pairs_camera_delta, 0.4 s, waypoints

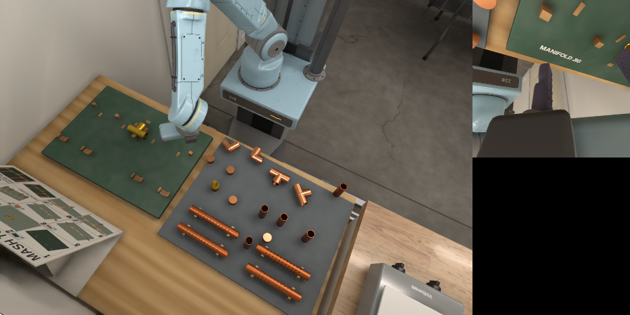R -145 -67 916, -14 23 96, -96 20 -19, 68. Base. Camera 883, 7 -47 -88

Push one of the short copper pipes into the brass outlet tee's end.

position x=+115 y=+27 z=-15 rotation rx=+13.1 ry=-22.6 rz=-27.0 grip=-13 | base forward=+0 left=+0 turn_left=+0.0
